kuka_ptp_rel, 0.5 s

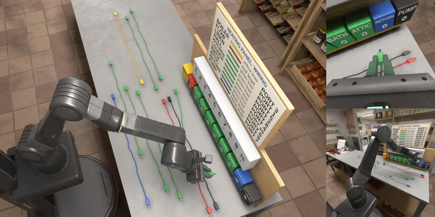R joints 26 41 72 9 29 -13, 660 -349 121, 58 -20 -79, -33 -95 0, 13. Torso joints 409. Base. Camera 377 -622 1178, 18 49 -85, 94 -35 0

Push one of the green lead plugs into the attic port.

PTP_REL {A1 0.98, A2 6.24, A3 -10.28, A4 14.25, A5 8.69, A6 -24.81}
GRIP(0.0)
